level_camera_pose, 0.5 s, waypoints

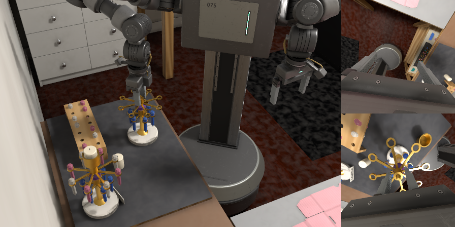R -113 911 1088, 0 100 0, 36 0 93, 36. L 381 804 981, 0 100 0, -88 0 -47, 110. Base. Camera 1116, 0 67 74, 100 0 0
R472728522500600500536500593036 L595701495500600500412500453110 B500500500

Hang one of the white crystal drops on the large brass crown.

R463721524500600500535500594030
